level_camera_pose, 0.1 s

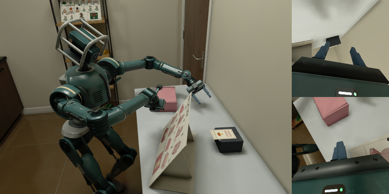R 35 688 1081, 21 77 61, 94 0 -33, 0. L 335 724 1230, 43 44 -79, 85 -50 18, 66. Base. Camera 826, -2 49 87, 100 5 0
R509672520521577561594500467000 L584681557543544421585450518066 B500500500

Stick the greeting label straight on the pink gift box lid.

L584681558543544421585450518066 B507469464
